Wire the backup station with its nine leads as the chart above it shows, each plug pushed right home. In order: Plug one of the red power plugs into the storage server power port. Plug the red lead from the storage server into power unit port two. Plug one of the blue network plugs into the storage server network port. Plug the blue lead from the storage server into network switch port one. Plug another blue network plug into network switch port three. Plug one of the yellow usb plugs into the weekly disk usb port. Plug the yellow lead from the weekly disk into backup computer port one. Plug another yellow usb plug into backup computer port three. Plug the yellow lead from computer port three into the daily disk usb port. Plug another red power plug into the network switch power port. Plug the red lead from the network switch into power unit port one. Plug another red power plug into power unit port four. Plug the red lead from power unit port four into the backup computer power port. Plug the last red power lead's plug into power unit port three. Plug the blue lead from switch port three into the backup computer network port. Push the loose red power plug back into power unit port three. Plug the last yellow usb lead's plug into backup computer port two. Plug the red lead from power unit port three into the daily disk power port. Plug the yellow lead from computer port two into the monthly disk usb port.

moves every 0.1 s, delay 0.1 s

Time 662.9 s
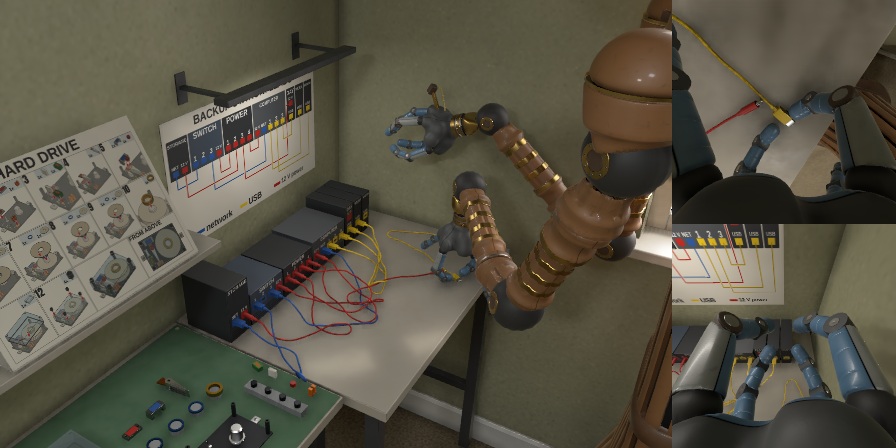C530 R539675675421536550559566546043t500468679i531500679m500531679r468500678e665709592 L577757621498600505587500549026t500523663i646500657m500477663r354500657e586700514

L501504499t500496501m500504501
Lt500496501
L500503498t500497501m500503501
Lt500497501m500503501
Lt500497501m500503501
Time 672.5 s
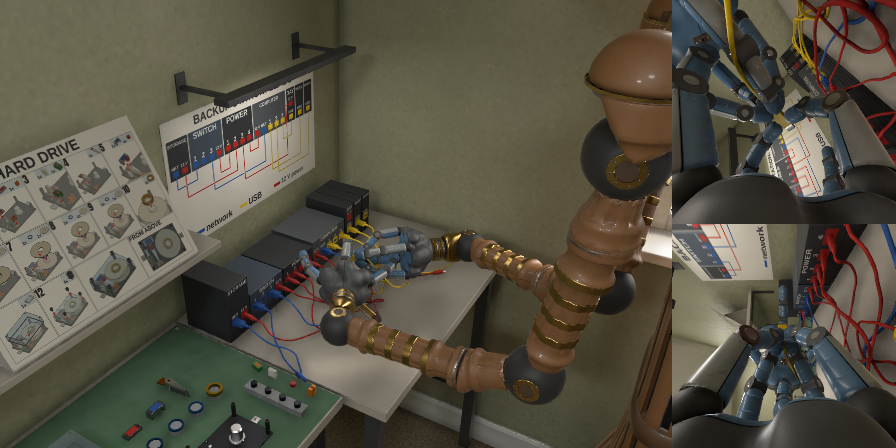C530 R511724597401501483513570430000t500490678i510500678m501509678r489500679e634697524 L504724598510500600501600500012t500515662i615500677m500483662r385500677e586710475

Lt500504500i502500499m500498500r498500499
Rt500512493i482500488m499482488r520500487 Lt500508500i514500493m500492500r486500493
Rr520500488 Lt500507501i517500491m500491501r479500489
Li521500488m500494501
Rt500511493 Li514500491m500498501r483500488
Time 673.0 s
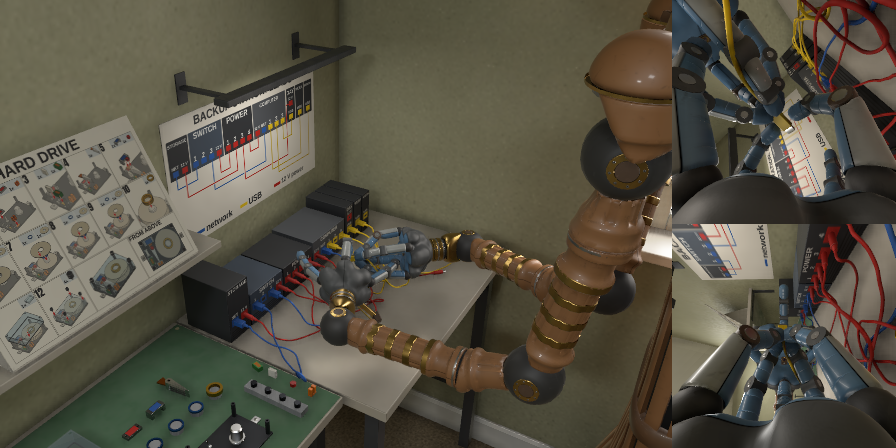C530 R511724597402501482513570430000t500490678i510500678m501510678r489500679e634697524 L504724598510500599501600500028t500524662i628500670m500475662r369500669e586710475

Li512500491m500501500r489500491
Rt500512493i481500488m499481488r521500487 Li507499495m500501500r491500493
Rt500514491i478500485m499478485r524500484 L502499497i508499494
Rt500516490i476500483m499476483r526500482 L502499492i509499492r498500498
R501499502502500500500t500517489i475500482m499475482r527500481 L500498485499500500500i513499488
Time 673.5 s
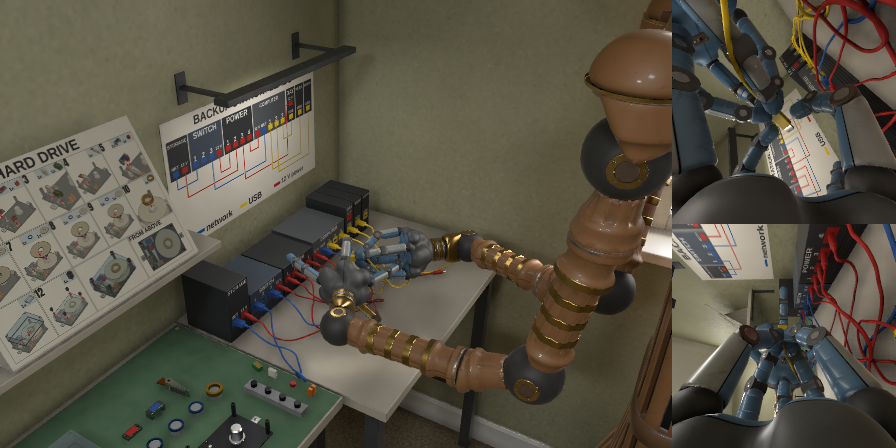C530 R511724597402501483513570430000t500490678i510500678m501510678r489500679e634697524 L503724597510500600501600500029t500524663i638500664m500475663r355500658e586710475

R501500506506501499500e498500502 L498496477498500499500i511499490
R502501512512503497500t500512493i482500488m499482488r520500487 L496491471495498495500i508499493r499500499
R503502519519505494500t500511493i482500489r520500488 L495485470491495490500i501500500
R504502524523507493500t500512493i481500488m499481488r521500487 L494481475488492484500i497500503
R504502526526507492500t500514492i478500486m499478486r523500485 L494479482487491478500
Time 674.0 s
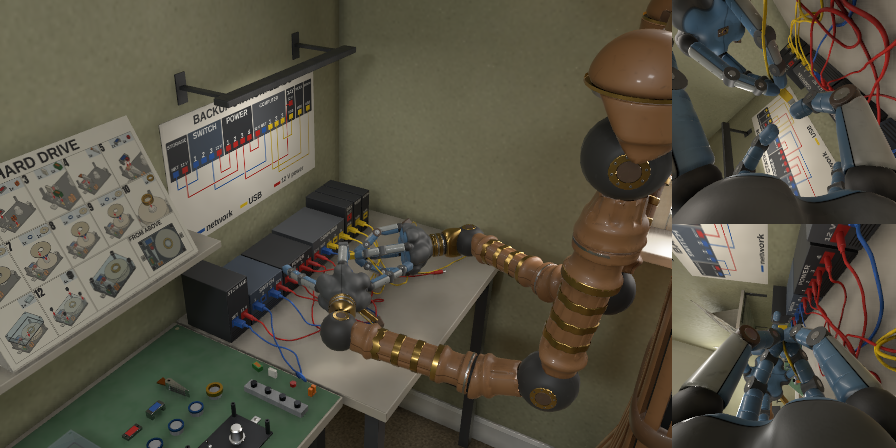C530 R512725604401511489515583447000t500490678i510500678m501510678r489500679e635698524 L501720583504511599513599489029t500524663i650499654m500475663r354500658e594711470

R504503527527507492500t500516490i476500484m499476484r526500483 L495479487487490475500
R503504528527508492500t500517489i475500482m499474482r527500481 L496482490490488472500
R503504527528508492500e502500497 L496485493492486470500
R504503527528508492500 L497486493493485470500
R504504526527508492500 L497485493494484470500
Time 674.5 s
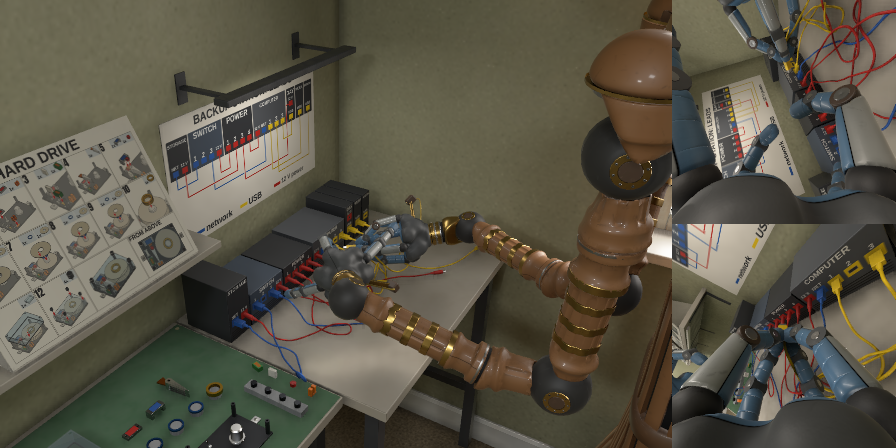C530 R513728620404526513525597493000t500490678i510500678m501510678r489500679e639699525 L497711577493532595564574480029t500524663i646499657m500475663r354500658e596712470

R502506526527508492500 L498485494495483470500
R500510526527508493500 L498486494496482470500
R499514525526508493500 L497488493497480470500
R496518524524508493500 L497489493498478470500
R493521522522507494500 L497490493498476471500
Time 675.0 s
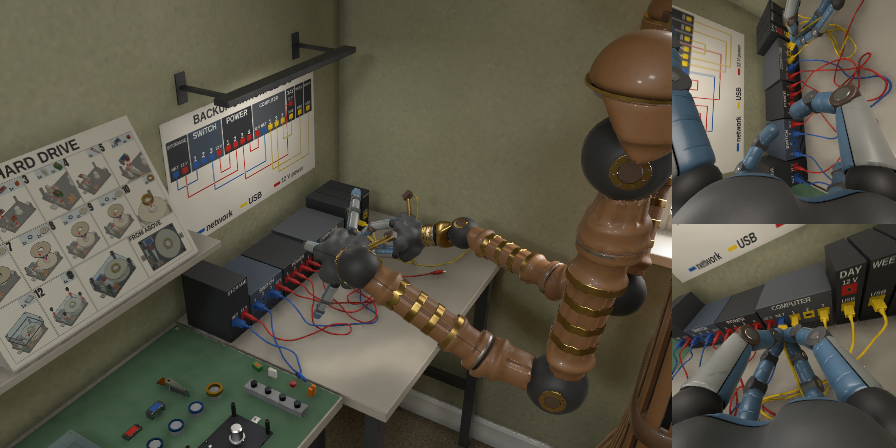C530 R513734636412526540541584536000t500490678i510500678m501510678r489500679e643703531 L495705572483546587597523506029t500524663i646499657m500475663r354500658e594711471

R492522518517505495500 L497492493499475471500
R492520514512504497500 L496493493501473471500
R495514509507502498500 L496495492502472472500
R497509505 L497497492502471473500
Rt500514492i478500486m499478486r524500485 L498497493502472476500
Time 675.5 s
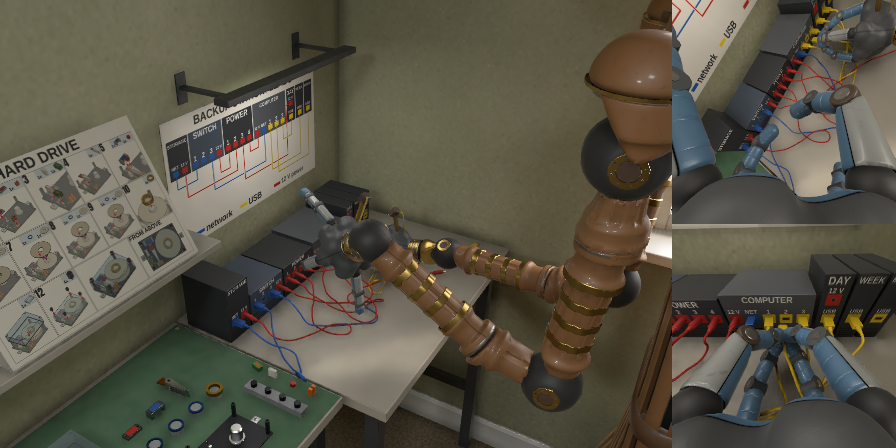C530 R509743645417521551549569553000t500490678i510500678m501510678r489500679e647707545 L492702567471559575579470554029t500524663i646499657m500475663r354500658e592711472

R500501500500501500500t500511493i482500489m499482488r520500488 L498498494503474480500
R501500500 L498499495503479484500
L499499496502486489500
L500499498500493495500
hold
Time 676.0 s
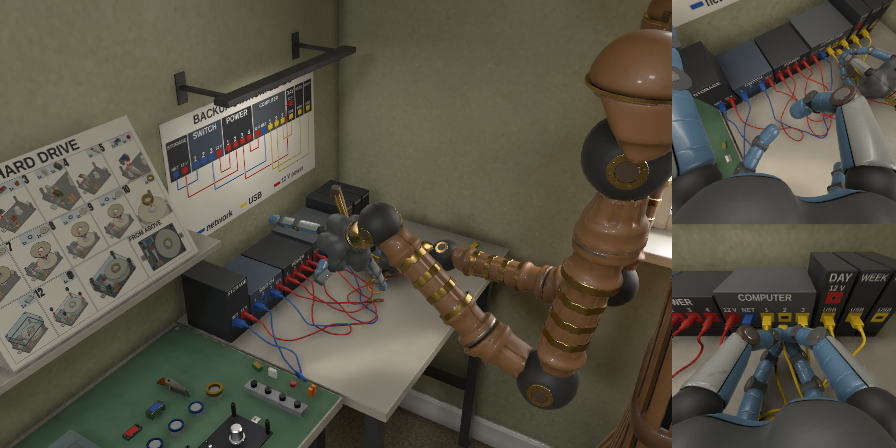C530 R508744645417521552550569552000t500490678i510500678m501510678r489500679e646707544 L490702564463566565539447576029t500524663i646499657m500475663r354500658e591711473

L501499501500500500500
hold
hold
R500498501501500500500
R498496502503501500500
R497496504503502500500
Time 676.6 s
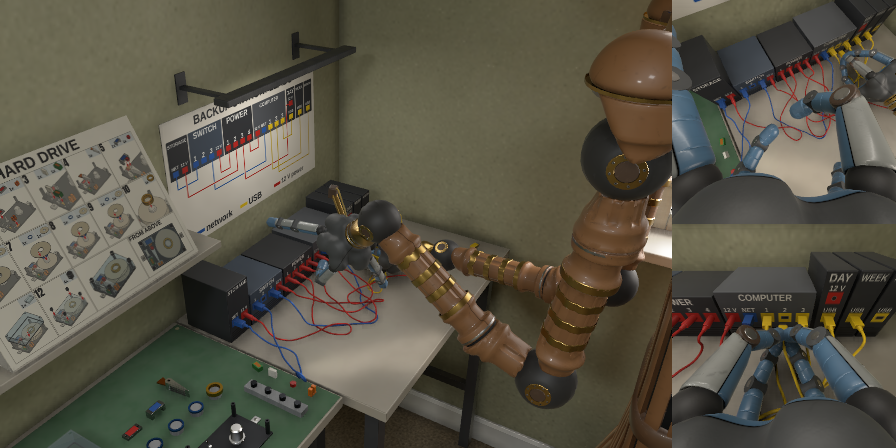C530 R508744645417520552550569553000t500490678i510500678m501510678r489500679e646707545 L490702564463567565538447576029t500524663i646499657m500475663r354500658e590711473

R496496504502502500500
hold
R500498500
hold
hold
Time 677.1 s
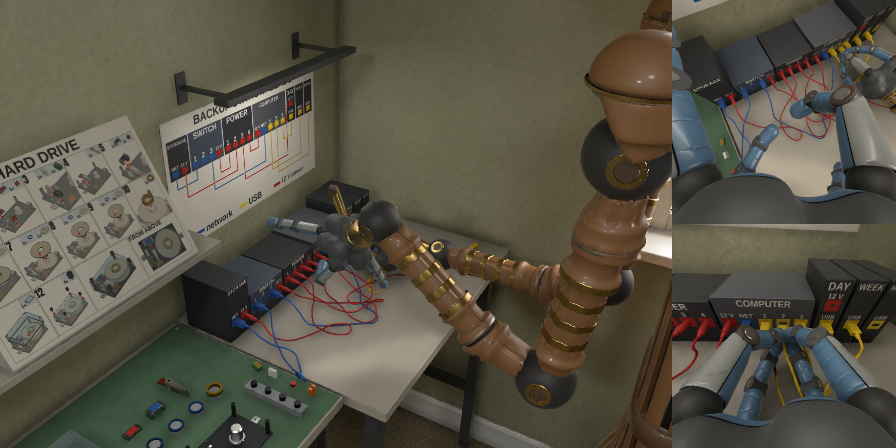C530 R506743646418519555551567553000t500490678i510500678m501510678r489500679e644707544 L490702564463567565538447576029t500524663i646499657m500475663r354500658e590711473

hold
R499499501
R497499502501501500500
R497500502
R497500502t500512492i481500487m499480487r521500486
R496500503t500514491i478500485m499478485r524500484
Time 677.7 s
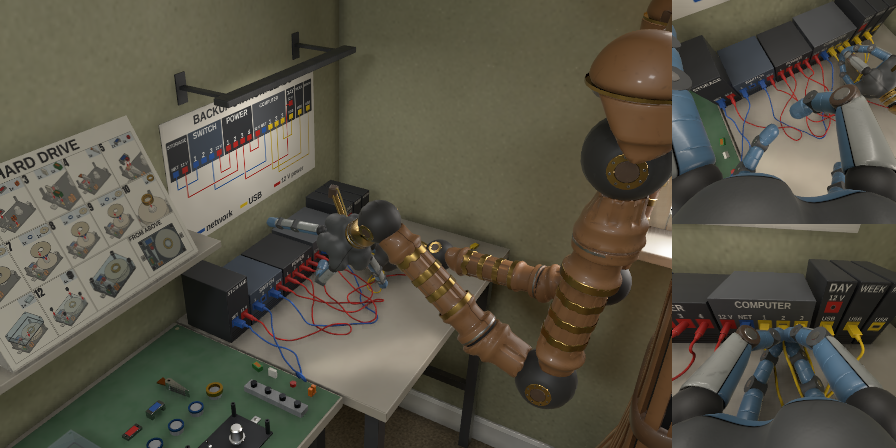C530 R505743647419519555552566554000t500490678i510500678m501510678r489500679e642707545 L490702564463567565538447576029t500524663i646499657m500475663r354500658e590711473

R495501503t500516490i476500483m499475483r526500482
R495501504i475500483m499474482r527500482
R494501504
R493500505t500516490
R493500505
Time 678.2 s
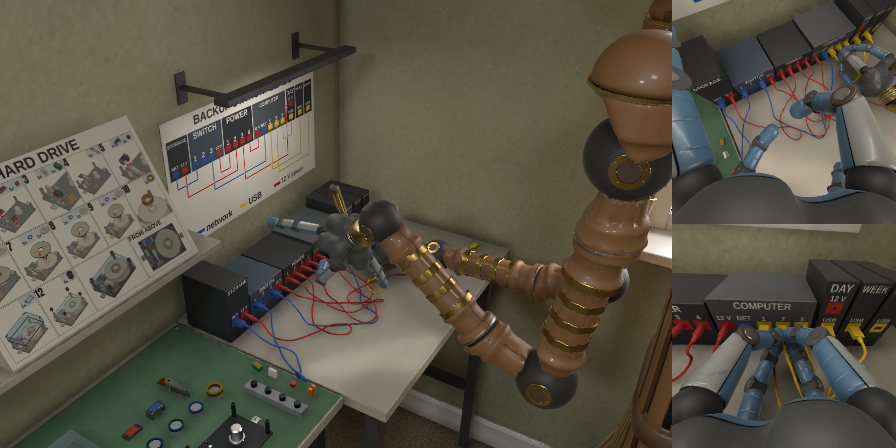C530 R504743648419519555552566554000t500490678i510500678m501510678r489500679e641707547 L490702564463567565538447576029t500524663i646499657m500475663r354500658e590711473

R500500500
hold
hold
hold
hold
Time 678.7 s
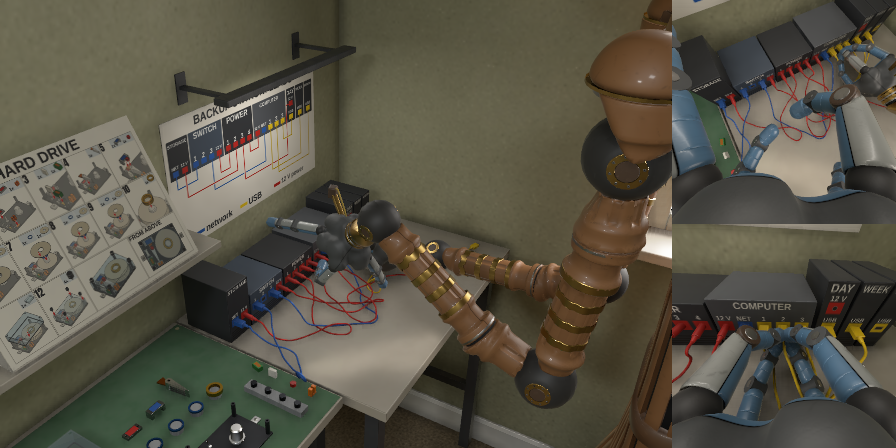C530 R504743648419519556552566554000t500490678i510500678m501510678r489500679e641707547 L490702564463567565538447576029t500524663i646499657m500475663r354500658e590711473

hold
R501499500
hold
hold
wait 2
Rt500512492i480500486m499479486r522500485
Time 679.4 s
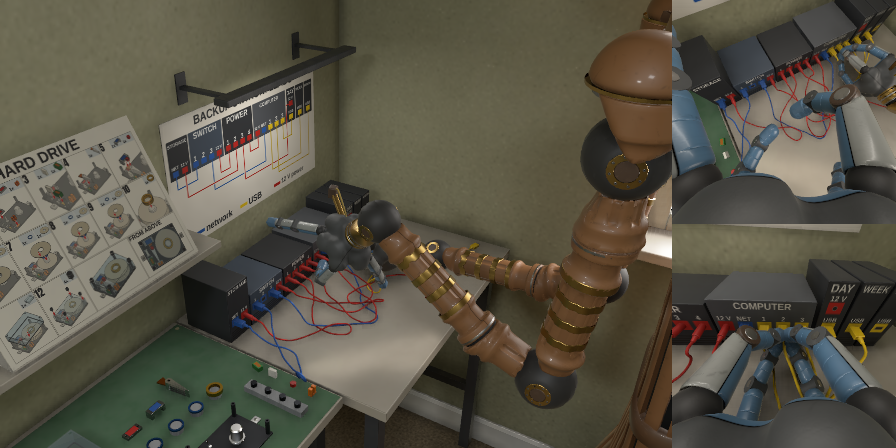C530 R504743648419519555552566554000t500490678i510500678m501510678r489500679e641707546 L490702564463567565538447576029t500524663i646499657m500475663r354500658e590711473

Rt500501497i494500494m499494494r507500493
Rt500491501i508500500m499508500r493500499
Rt500488501i512500501m499512501r489500500
Rt500487502i514500502m499513501r488500501
Rt500494501i508500502m499512502r489500502
Rm499508501r492501502
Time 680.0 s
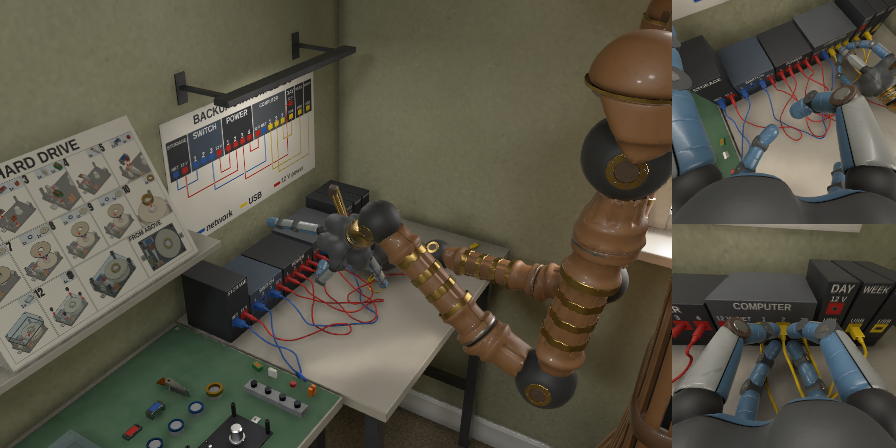C530 R504743648419519555552567554025t500477679i522500679m500522678r479500677e641707546 L490702564463567565538447576029t500524663i646499657m500475663r354500658e590711473

Rt500501500m499506501r494501502
Rt500501500i499500500
Rm500501501r496500502
R502499499r497500502
R504498497m500498501
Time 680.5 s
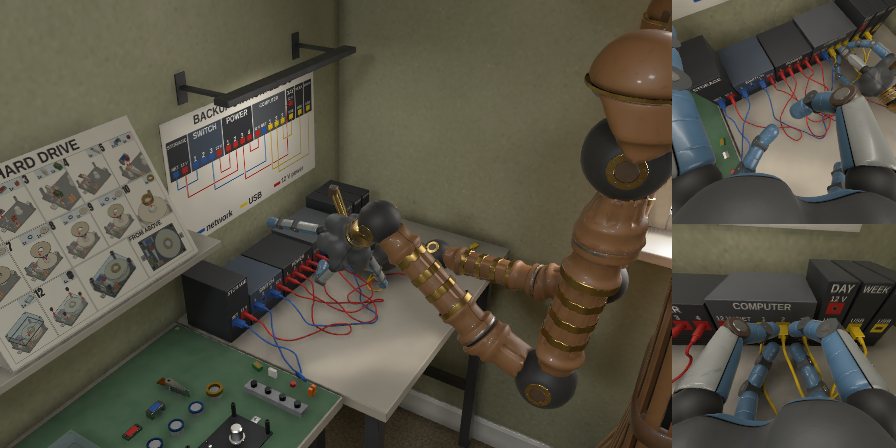C530 R504743648419519555552567554029t500478679i522500679m500526679r476500679e641707546 L490702564463567565538447576029t500524663i646499657m500475663r354500658e590711473

R508493495m500498500r499500502
R513488492t500498500i502500500m500499500r498500501
R518482491t500493500i508500500m500506499r492500500
R522476491499500499500t500491500i509500500m500510499r492500499
R528474498497500497500m500507499r495500499
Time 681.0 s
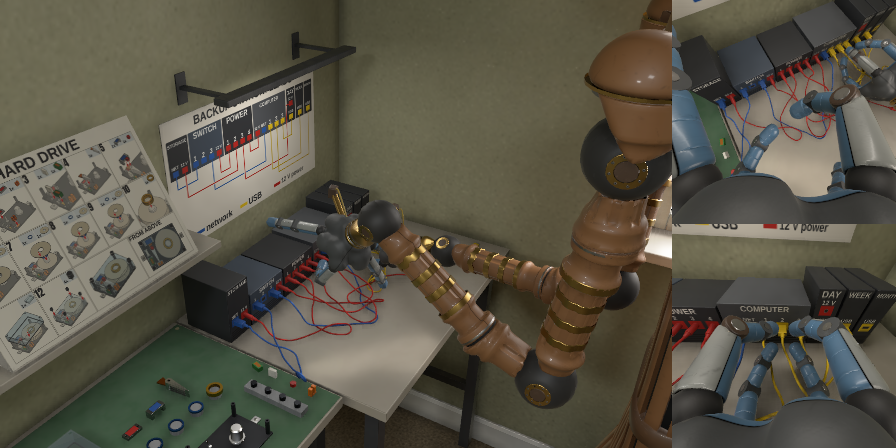C530 R512735644419520555552567553037t500472679i527500679m500528679r470500680e644704534 L490702564463567565538447576029t500524663i646499657m500475663r354500658e590711473

R534474507495500494500m500503500r499500499
R540477518493500490500
R546481527490500487500
R549482534488500485500
R550482537488499484500
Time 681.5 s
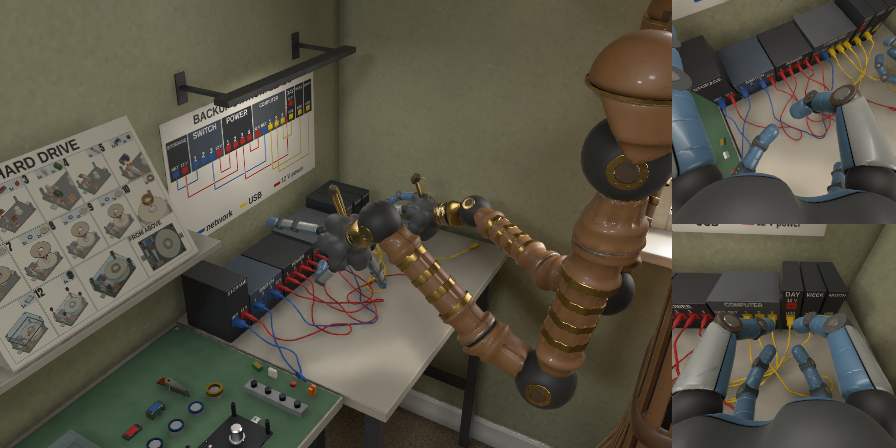C530 R534725653425543549565562544043t500469679i531500679m500532679r469500679e629695523 L490702564463567565538447576029t500524663i646499657m500475663r354500658e590711473

R545478534490499487500e497517543
R534471529493500492500e514523548
R521462523497500498500e511517542
R507452518502500504500
R497449514504500507500
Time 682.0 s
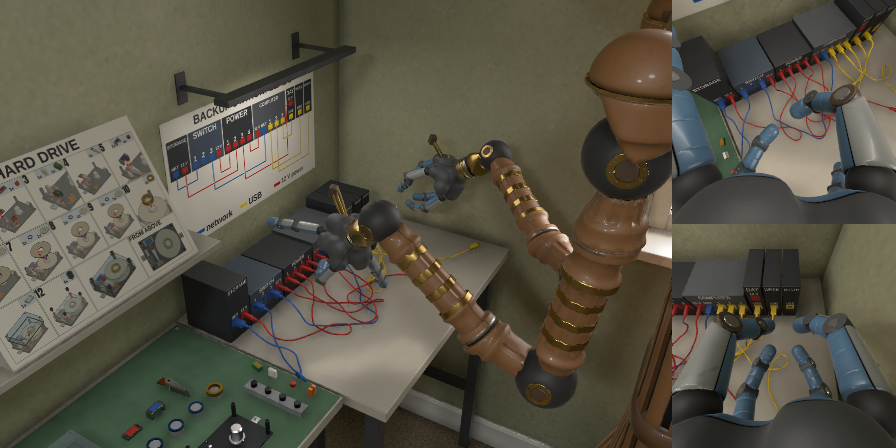C530 R549707668429555544571559539043t500469679i531500679m500532679r469500679e630703544 L490702564463567565538447576029t500524663i646499657m500475663r354500658e591711473

R491453510505500507500
R488458508505500508500
R490466507504500507500e510507522
R494480504503500504500e520510523
R498491502502500503500e520508517
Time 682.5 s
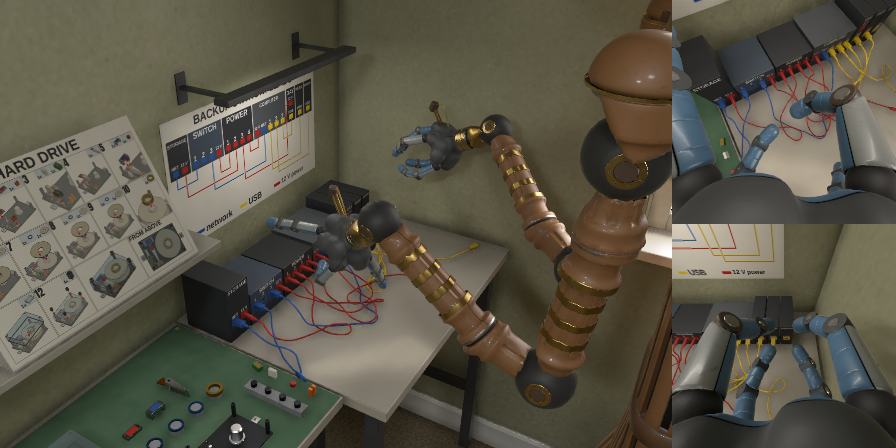C530 R543687672425545548565563543043t500469679i531500679m500532679r469500679e634707556 L490702564463567565538447576029t500524663i646499657m500475663r354500658e590711473

R499494501e519506515
R499496500e525507520
Re540510532
R501498500e550509543
R500494501501500502500e550505550
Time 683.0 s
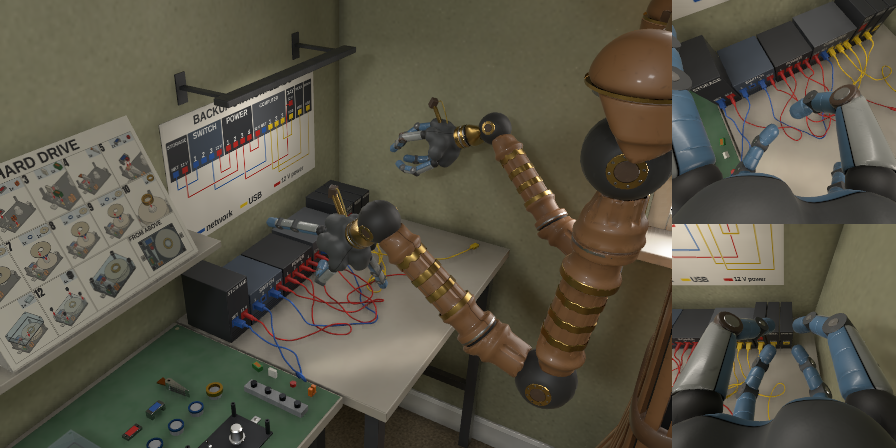C530 R543685673424543548564564543043t500469679i531500679m500532679r469500679e652711571 L490702564463567565538447576029t500524663i646499657m500475663r354500658e591711473

R497491502501499503500e542500549
R497492501e525497534
R498492500501499501500e512497519
R499494499501500501500e508498513
R498494499501500501500
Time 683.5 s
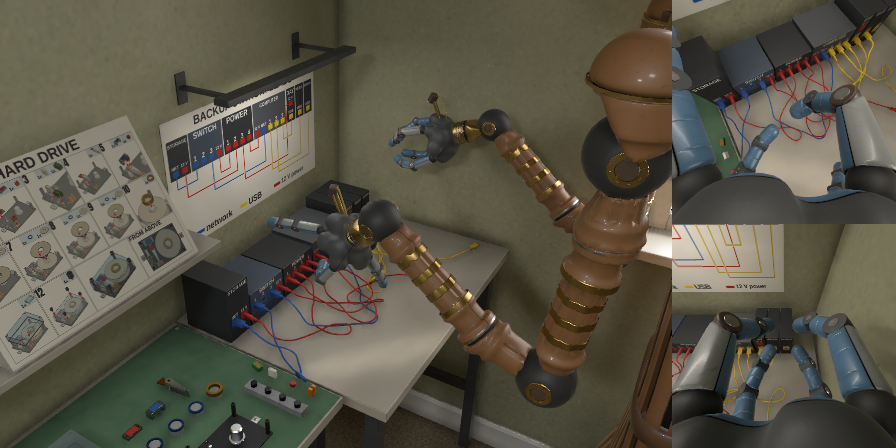C530 R541681674423541549562565544043t500469679i531500679m500532679r469500679e665710587 L490702565463567565538447576029t500524663i646499657m500475663r354500658e591711473

R499494500501500501500
R499494500
R499494500501499501500
R498493501501500502500
R496489501501500503500e500498511
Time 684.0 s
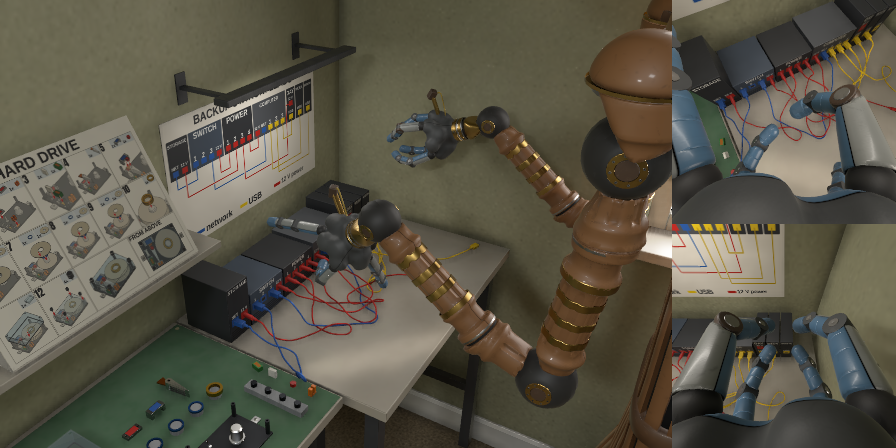C530 R540678675422539549561566545043t500469679i531500679m500532679r469500679e667709592 L490702565463567565538447576029t500524663i646499657m500475663r354500658e591711473

R495486501502500502500e501497515
R497491501
hold
hold
hold
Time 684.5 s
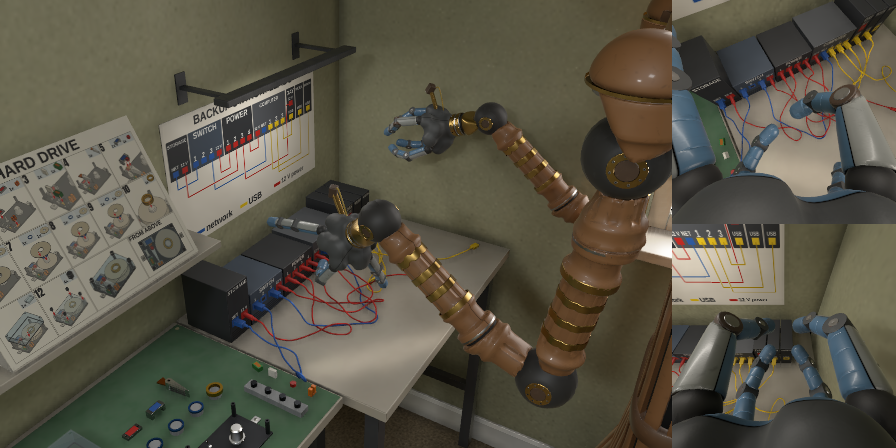C530 R538674675421537550560566546043t500469679i531500679m500532679r469500679e667708597 L490702565463567565538447576029t500524663i646499657m500475663r354500658e591711473

R501499498
hold
R501499498
hold
R501499498
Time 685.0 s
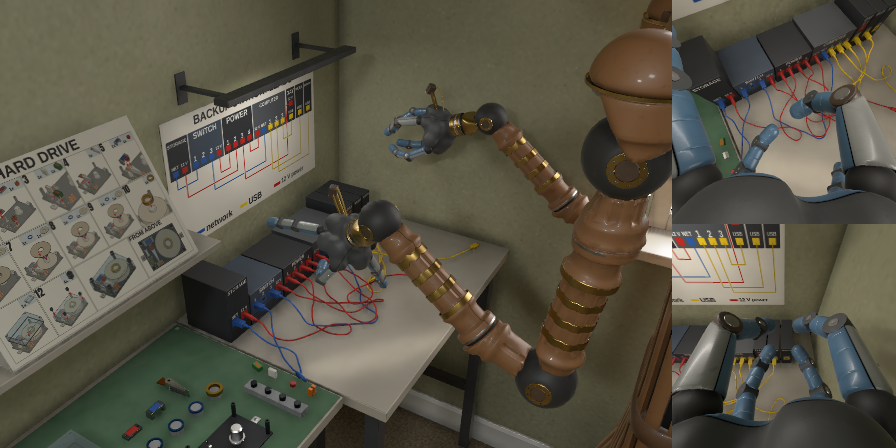C530 R538674675421536550559566546043t500469679i531500679m500532679r469500679e667708596 L490702565463567565538447576029t500524663i646499657m500475663r354500658e591711473

hold
hold
L502499500
L507499504499500499500
L513499509498499497500t500497498i498501502m500505497r502500502
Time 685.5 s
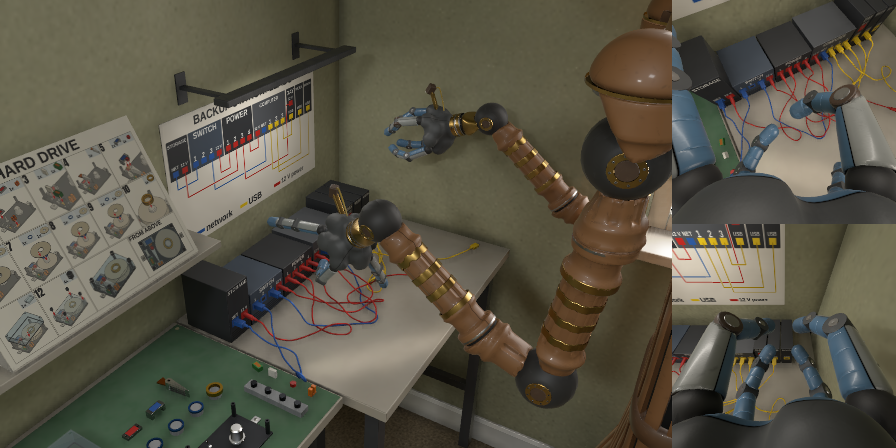C530 R538674675421536550559566546043t500469679i531500679m500532679r469500679e667708596 L491702565464567564538448576029t500524663i646499657m500475663r354500658e590711473

L523499518496499495500t500498500i500501500m500502500r500499500
L532499526495499494500t500498499i499500501m500503498
L541499534493498492500t500494497i495500505m500508495r505500504
L546500538492497490500t500500501i501500500m500500501r499500499
L546504539492497490500t500497499i497500502m500505498r503500503
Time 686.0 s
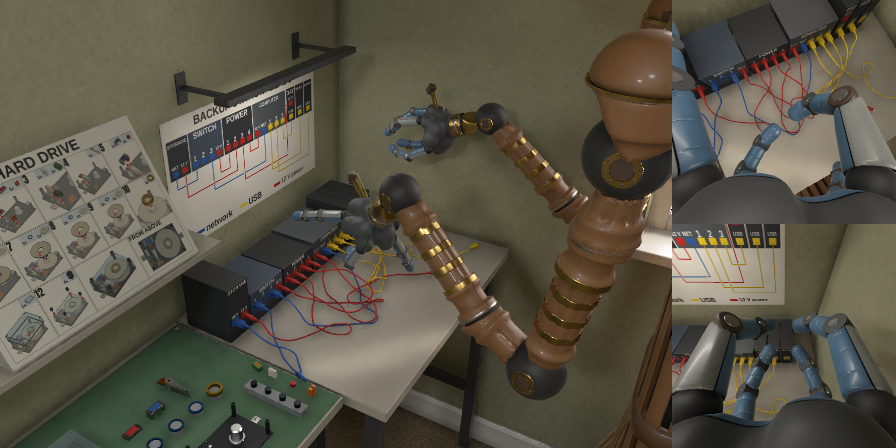C530 R538674675421536550560566546043t500469679i531500679m500532679r469500679e667708596 L510702581471578555528452583017t500519660i644500660m500482659r357500660e585710480

L545509538492498491500t500502503i502500498m500497504r497500498
L544516536492498491500t500499500i501500499m500501500r499500500
L543523535493498491500t500501502i503500497m500498503r498500498
L542528534493498492500i505500496
L541530533493498492500t500501501
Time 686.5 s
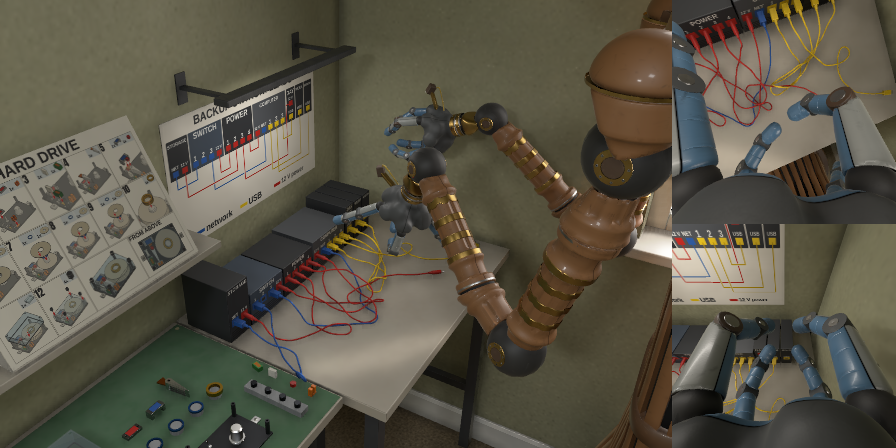C530 R538674675421536550560566546043t500469679i531500679m500532679r469500679e667708596 L535714602483590541516462591020t500520663i641500662m500480663r355500658e580707492

L540532533493498492500
L540533533493498492500i504500496
L540532533494498492500
L538531531494498493500i503500497
L532525525495498494500i504500496
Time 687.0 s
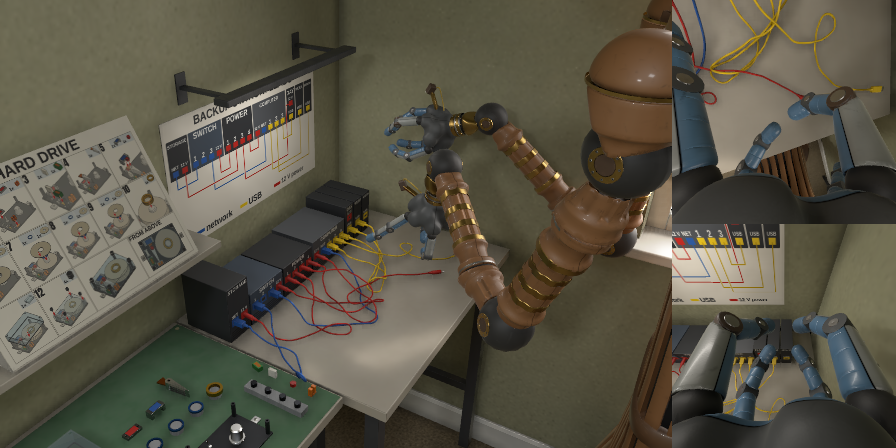C530 R538674675421536550560566546043t500469679i531500679m500532679r469500679e667708596 L557733620494596526506474596021t500521663i643500661m500480663r354500657e578702506

L525519520497498495500i503500497
L519515516498499496500
L515512511498500496500e508496515
L510508506i503500497e511498511
L506503503500500499500e506499505
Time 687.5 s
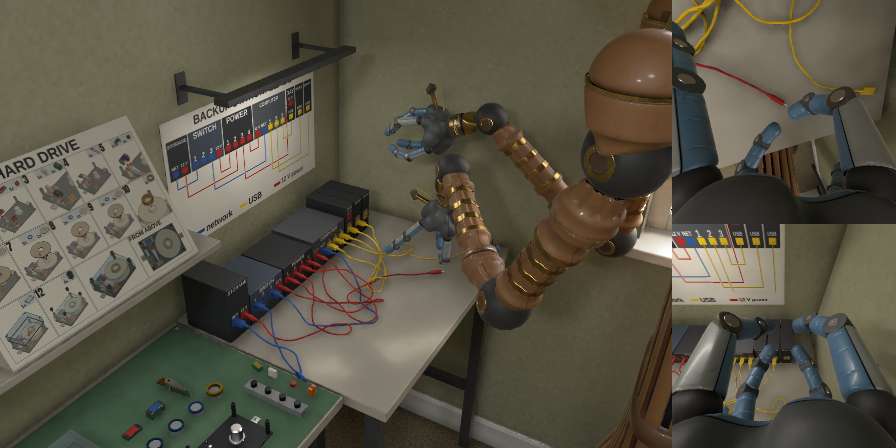C530 R538674675421536550560566546043t500469679i531500679m500532679r469500679e667709596 L568741629501598520502480598021t500521663i642500662m500480663r354500657e581699515

Li503500497
Li503500497
hold
Li503500497
Li506500494
L499498498
hold
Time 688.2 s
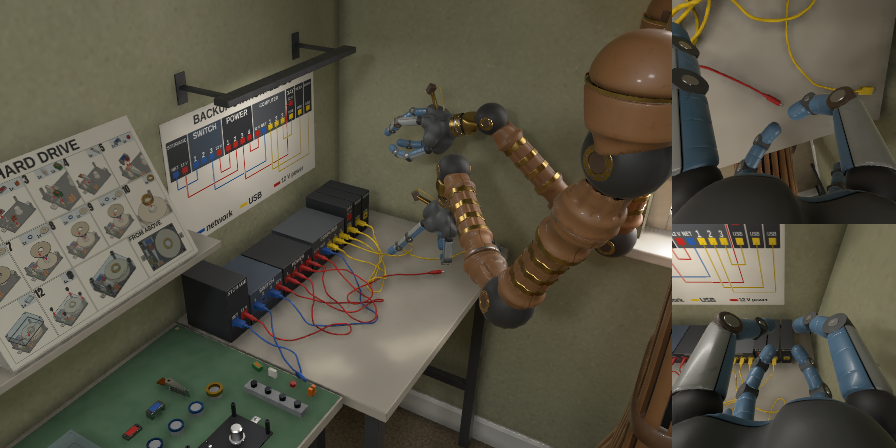C530 R538674675421536550559566546043t500469679i531500679m500532679r469500679e667709596 L568741629501598520502480598021t500521663i639500663m500480663r354500657e581699515

hold
hold
L500503499498499501500
L499508499496499502500
L498515499493500503500e502493514
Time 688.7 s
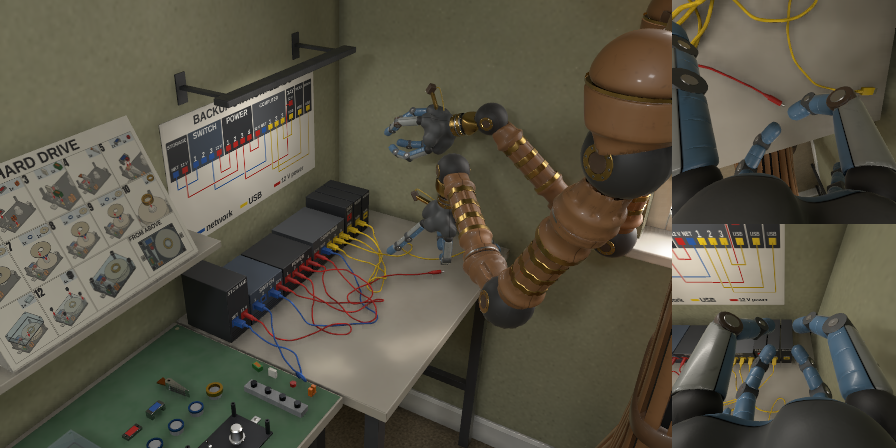C530 R538674675421536550559566546043t500469679i531500679m500532679r469500679e667709596 L568742629500598518501482598021t500521663i640500663m500480663r354500657e581698516

L497520499490499504500e505491519
L498523499490499504500e505490520
L499523499492499504500e504491517
L499519499495499503500e503494511
L500514499498500501500e502497506
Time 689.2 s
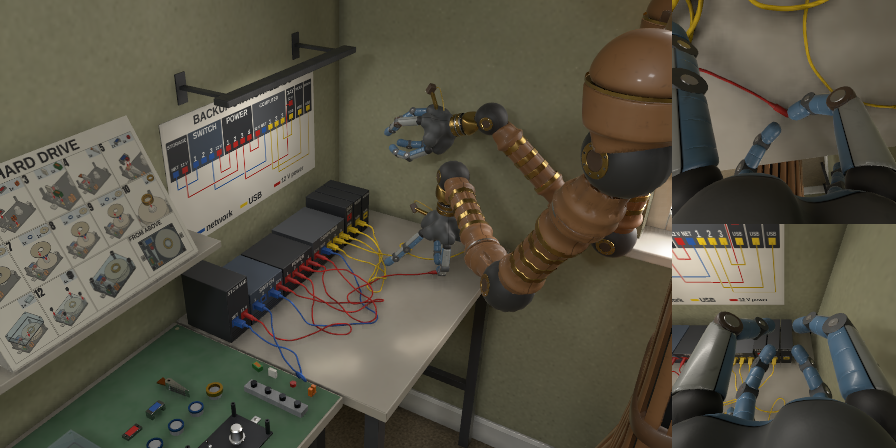C530 R538674675421536550560566546043t500469679i531500679m500532679r469500679e667709596 L566755629494600501501499600021t500521663i640500663m500480663r354500657e584694525

L500509498
L500506498t500497500m500503500
Lt500495500m500505500
hold
Lt500496501m500504501
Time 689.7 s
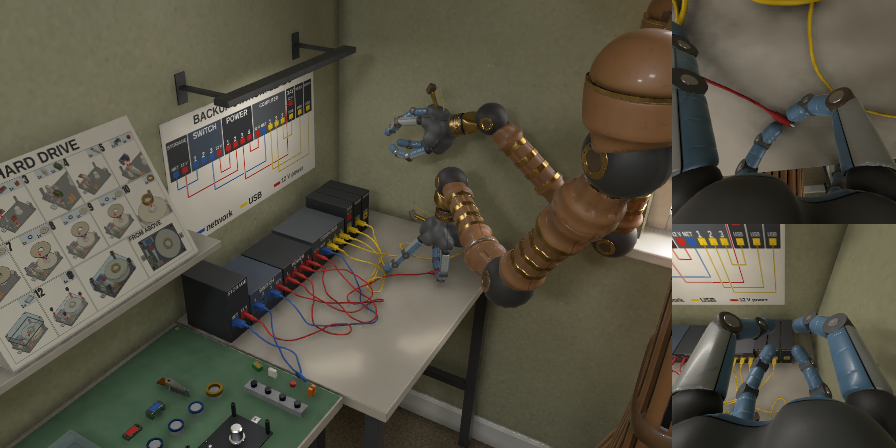C530 R538674675421536550559566546043t500469679i531500679m500532679r469500679e667709596 L566758629495600500501500600013t500517662i640500663m500484662r353500656e584694525

Lt500501501m500499501
Lt500496497i504500497m500507495r505500504
Lt500492494i499500500m500513490r507500506
Lt500490493i495500504m500515489
Li492500506
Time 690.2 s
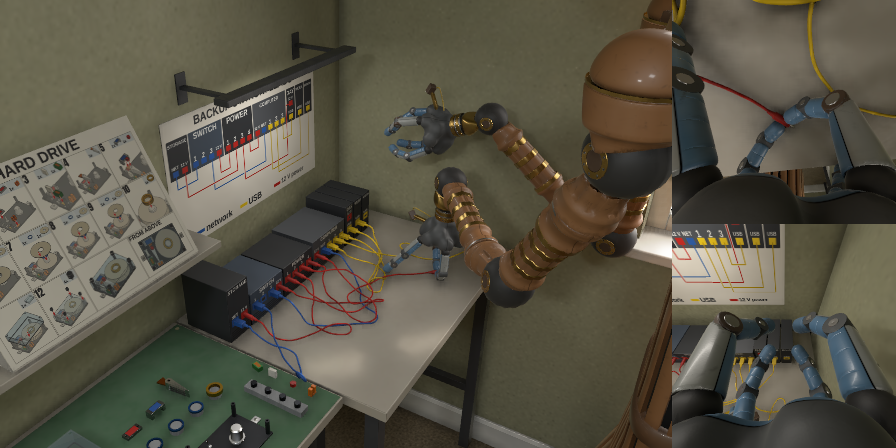C530 R538674675421536550559566546043t500469679i531500679m500532679r469500679e667709596 L566758629495600500501500600004t500513660i642500661m500489660r353500656e584694525

Lt500492495
Lt500493495i492500506m500512491r507500506
Li492500506m500511492
Lt500493496
Lt500494496i492500506m500510493
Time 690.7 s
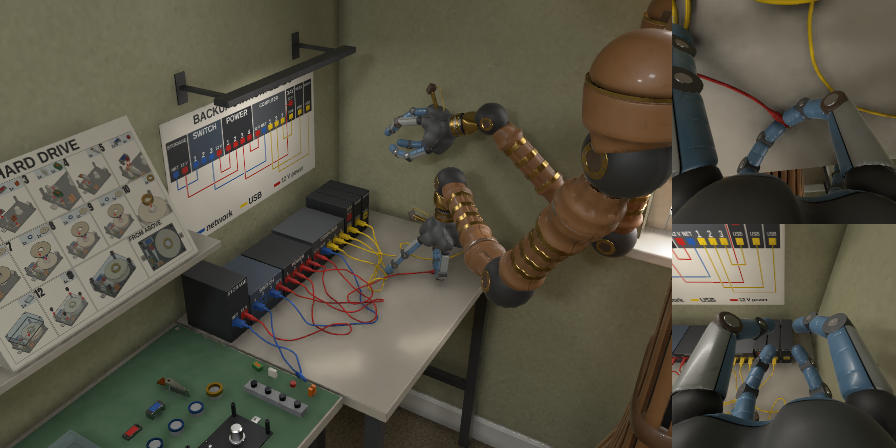C530 R538674675421536550559566546043t500469679i531500679m500532679r469500679e667709596 L566758629495600500501500600003t500512660i636500666m500489660r353500656e584694525

hold
Lm500510494
Lt500494496
L501500498m499509494
L500496498t500495497
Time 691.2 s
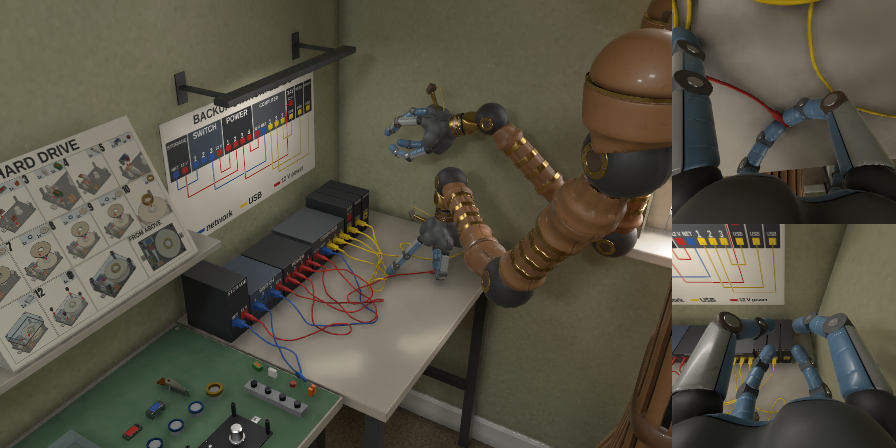C530 R538674675421536550559566546043t500469679i531500679m500532679r469500679e667709596 L566758629495600500501500600003t500512661i632500669m501489661r353500656e584694525

L499488498m499508495r507500506
L498481498r508500506
L497476498500501501500t500495497m500507496r508500506
L496473498500504501500t500494496i501500499m500509494r508500506
L495474497500511501500t500490492i502500498m500516487r508500505
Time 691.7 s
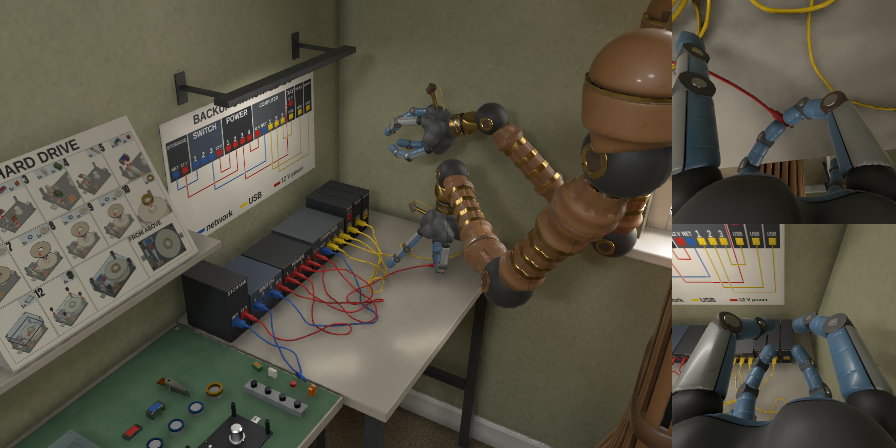C530 R538674675421536550559566546043t500469679i531500679m500532679r469500679e667709596 L565749628493600501502500600004t500512662i629500671m500488661r363500664e583694525

L492477495500518500500t500487489i502500499m500520483r508500505
L489481492499528500500i503500498r508500505
L487486490499536500500t500487490i503500498m499520483r507500504
L486491488499540500500r507500504
L485494488500543501500r507500504
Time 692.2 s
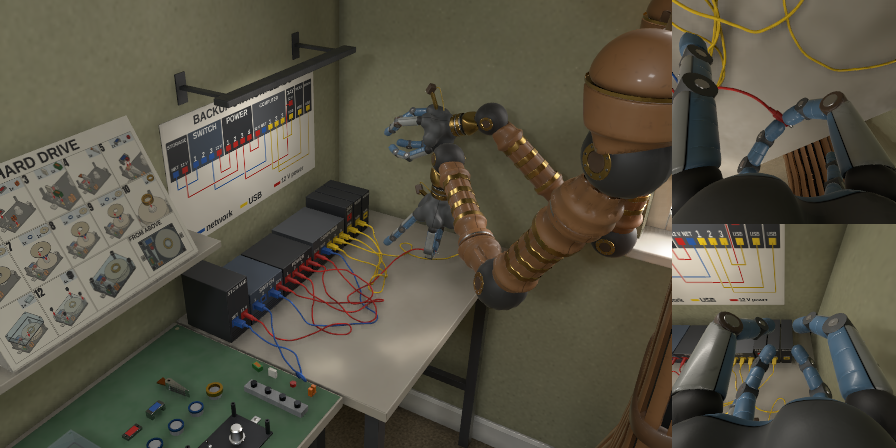C530 R538674675421536550559566546043t500469679i531500679m500532679r469500679e667709596 L559738625494600504551500586002t500511661i627500672m501489661r375500672e578695521

L485497488499544502500
L486499489498543504500r506500503
L486499489498542507500e486501489
L486499489498542510500
L486500488499541513500
